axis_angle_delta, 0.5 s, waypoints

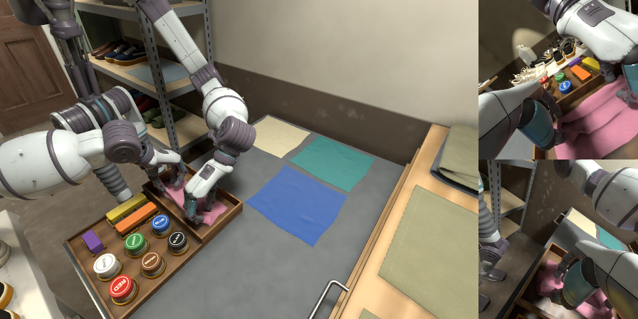R 316 -65 48, -2 -11 -99, 21 97 -11, 25, tips 21 35 154, 30 81 154, 6 81 155. L 482 -94 46, -1 -10 -99, 20 97 -10, 25, tips 21 -35 153, 30 -80 154, 6 -81 154. Base. Camera 804 -412 606, -39 66 -64, 87 50 -2

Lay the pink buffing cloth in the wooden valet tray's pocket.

right position: 0.1 0.4 4.5; rotation: 0.98 -0.18 0.03 5.5; gripper: 2.5; thumb: 0.0 0.1 0.0; index: 0.0 0.1 0.0; middle: 0.0 0.0 0.0
left position: 0.1 0.3 4.7; rotation: 0.98 -0.21 0.01 5.5; gripper: 2.5; thumb: 0.0 0.0 0.0; index: 0.0 0.0 0.0; middle: 0.0 0.0 0.0
base: 0.0 0.0 0.0
